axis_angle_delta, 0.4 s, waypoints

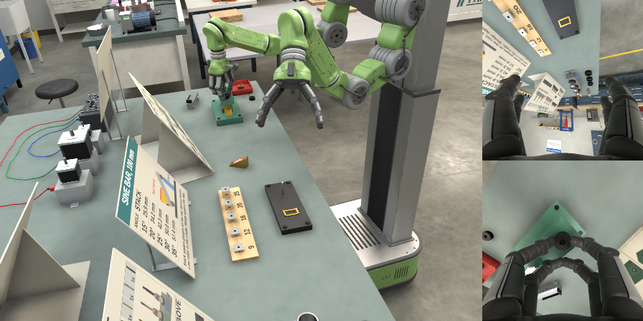R 573 -204 120, 0 0 -100, 75 66 0, 19, tips 19 -17 146, 18 18 146, -18 5 142, -18 -4 142. L 535 436 285, 30 57 -77, -88 47 0, 126, tips 18 74 147, 18 -74 147, -18 -74 147, -18 74 147. Base. Camera 851 1256 737, -18 -82 -54, -96 27 -8

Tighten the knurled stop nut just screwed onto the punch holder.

right position: -0.5 -0.3 0.0; rotation: 0.00 0.00 -1.00 17.2; gripper: 0.5; thumb: 0.0 4.1 -2.7; index: -0.1 -5.3 -4.3; middle: 0.0 -4.0 -3.5; ring: 0.0 4.0 -3.6
left position: 0.0 0.0 0.0
